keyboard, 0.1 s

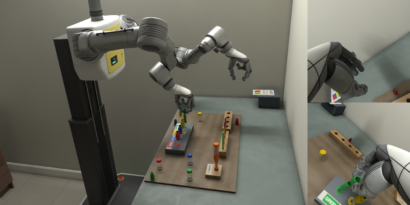R 89 650 1291, 0 100 1, 99 0 -11, 12, tips 16 36 134, 26 64 136, 7 63 136, -11 46 60. L 370 536 1367, 0 100 0, -96 0 28, 30, tips 15 -28 134, 26 -73 135, 7 -74 135, -11 -44 71. Camera 793, -4 42 91, 100 10 0

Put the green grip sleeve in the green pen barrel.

R> f2 w2 x12 L> x1
